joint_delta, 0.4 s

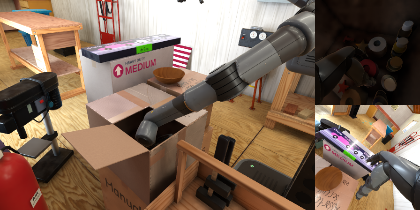R joints 107 33 -62 67 -108 91 -126, 602 73 1164, 0 0 -100, 100 0 0, 96, tips 17 -13 122, 29 106 124, 6 107 125, -18 107 121. L joints 29 57 -65 52 116 -44 -59, 425 466 515, -37 4 -93, -72 62 31, 64, tips 17 -8 124, 27 -88 125, 6 -90 124, -16 -85 121. Torso joints 580. Camera 0 955 1200, 58 -64 -50, -73 -68 2

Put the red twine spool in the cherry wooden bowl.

R500501500502500500501500 L499526495540496506521484t501485499i499510500m500509500r500503500
